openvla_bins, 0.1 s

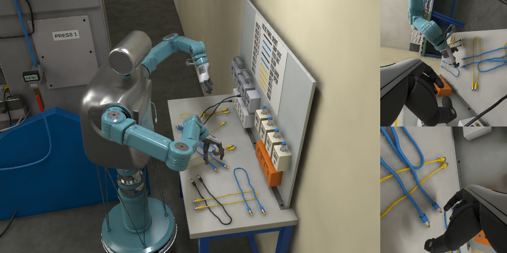R 117 158 1733, 11 98 15, 86 -17 49, 45, tips 15 4 124, 15 85 120, 6 43 74. L 110 -180 1836, 52 71 47, 12 -61 79, 12, tips 17 -28 106, 17 -67 108, 6 -43 74. Base. Camera 1245, -2 -79 -61

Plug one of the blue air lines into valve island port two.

129 133 131 126 135 118 80 129 133 121 128 126 128 128 128 128 128 128 128 128 128 128 33 128 128 128 128 128 128 128 128 128 128 128 128
